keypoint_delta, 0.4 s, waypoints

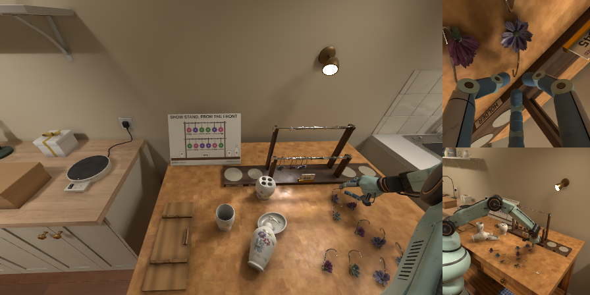R 597 632 496, -27 80 53, -29 -59 75, 20, tips 0 -18 147, 15 9 146, -15 9 147. Base. Camera 684, 0 61 79, 100 0 0

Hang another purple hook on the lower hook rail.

R500517515499503496497498502t500499500i500500500m500500500 B500500500
